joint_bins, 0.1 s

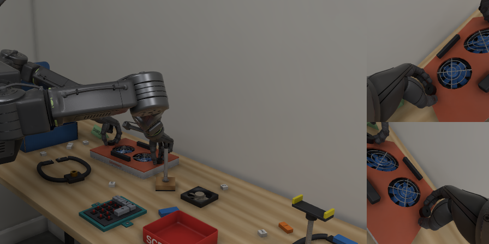R joints 97 21 -122 88 62 -37 63, 590 -26 41, -1 -1 -100, 90 43 -2, 31, tips 12 18 104, 20 61 106, 6 61 106, -8 34 52, -18 33 48. L joints 86 52 -106 111 42 -63 82, 541 204 42, -1 -1 -100, -99 -12 1, 28, tips 13 -19 104, 20 -59 105, 5 -60 105, -9 -35 49, -18 -34 45. Torso joints 672. Base. Camera -202 -1167 629, 59 75 -31, 79 -61 3

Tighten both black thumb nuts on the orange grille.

118 132 142 118 170 123 55 99 128 128 128 128 128 128 128 128 128 128 128 128 128 128 128 134 118 121 123 137 113 154 94 128 129 128 128 127 129 129 127 128 128 128 128 128 128 128 128 128 128 128
